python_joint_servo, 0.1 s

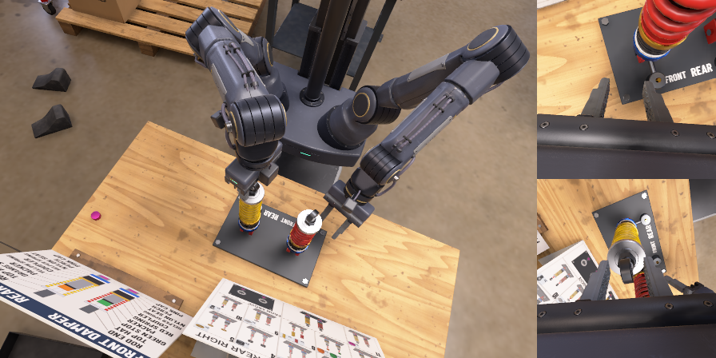R joints -21 46 34 44 -39 108 146, 513 -2 287, 0 0 -100, -97 26 0, 42. L joints 37 11 44 122 -40 28 11, 453 197 100, 47 -17 -87, -34 -94 0, 42. Torso joints 373. Base. Camera 799 99 916, -45 -11 -89, -39 92 8
right.servo_j([-0.373, 0.809, 0.588, 0.767, -0.676, 1.888, 2.548])
right.gripper.move(0.042)
left.servo_j([0.644, 0.194, 0.762, 2.124, -0.700, 0.487, 0.200])
left.gripper.move(0.042)
torso.move(0.373)
base.move(0.000, 0.000, 0.000)

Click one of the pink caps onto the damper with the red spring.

right.servo_j([-0.330, 0.758, 0.594, 0.818, -0.663, 1.886, 2.521])
left.servo_j([0.454, 0.226, 0.725, 2.194, -0.924, 0.491, 0.556])
